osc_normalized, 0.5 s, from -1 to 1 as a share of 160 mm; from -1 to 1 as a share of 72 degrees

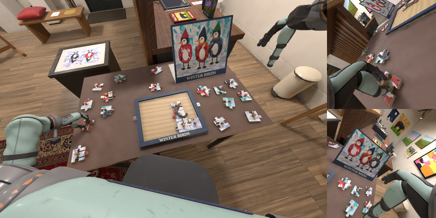R 503 -247 315, 0 0 -100, 100 0 0, 81, tips 13 -10 103, 18 89 104, 3 90 105. L 274 447 23, 0 0 -100, -97 26 0, 13, tips 13 -28 105, 20 -53 105, 6 -52 105. Camera 142 -6 528, 48 13 -87, 18 -98 -4

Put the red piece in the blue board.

[0.000, 0.000, 0.000, 0.000, 0.000, 0.000, -1.00, 0.000, 0.000, 0.000, 0.000, 0.000, 0.000, 0.000, 0.000, 0.000, 0.000, 0.000, 0.000, 0.000, 0.000, 0.000, 1.00, 0.001, -0.042, -0.012, -0.002, 0.019, -0.003, -0.006, 0.024, -0.005]
